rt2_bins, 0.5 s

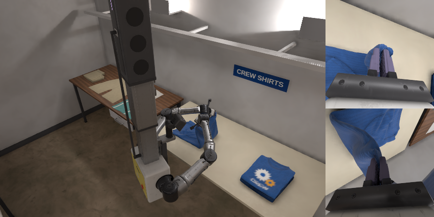R 549 253 265, 13 60 -79, -43 75 50, 5. L 742 326 268, 73 26 -63, 41 -90 11, 7. Base. Camera -324 -1131 1529, 31 77 -55, 91 -41 -7

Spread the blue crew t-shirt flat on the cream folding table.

0 119 152 132 128 128 128 243 118 151 132 126 123 128 241 128 128 128
